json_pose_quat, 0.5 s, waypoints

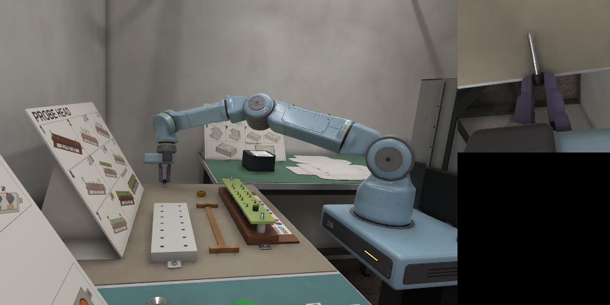R 647 -340 15, -1 28 -96, 100 3 0, 12. Base. Camera 680 713 306, -22 -96 -17, -97 22 7
{"arm": {"position": [0.647, -0.340, 0.015], "rotation": [0.103, -0.688, -0.712, -0.097], "gripper": 0.012}, "base": [0.000, 0.000, 0.000]}

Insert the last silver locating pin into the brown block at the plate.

{"arm": {"position": [0.637, -0.331, 0.049], "rotation": [0.060, -0.742, -0.665, -0.063], "gripper": 0.000}}
